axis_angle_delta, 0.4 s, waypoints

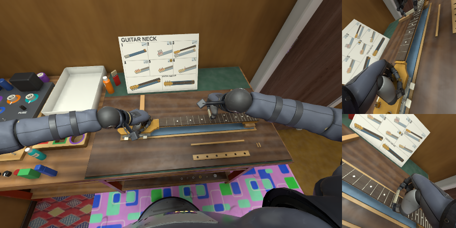R 478 -242 970, 0 1 -100, 100 -8 0, 25, tips 14 18 124, 15 71 125, 6 45 62, -10 43 56, -22 42 51. L 478 54 906, 1 -1 -100, -63 78 -2, 1, tips 18 -34 106, 18 -57 108, 6 -44 70, -10 -40 62, -21 -40 56. Base. Head -9 54. Camera 122 -11 1491, 58 -9 -81, -16 -99 0

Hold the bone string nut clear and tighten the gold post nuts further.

right position: 0.0 0.0 0.0; gripper: 1.0; thumb: 0.1 1.5 -0.3; index: 0.2 -1.5 -0.4; middle: 0.0 0.0 0.0; ring: 0.0 0.0 0.0; little: 0.0 0.0 0.1
left position: 0.0 -0.1 0.0; rotation: 0.00 -0.01 -1.00 18.5; gripper: 0.0; thumb: 0.2 -2.2 -1.4; index: 0.5 2.2 -1.6; middle: 0.0 0.0 -0.4; ring: 0.0 0.0 -0.4; little: 0.0 0.0 -0.2
base: 0.0 0.0 0.0
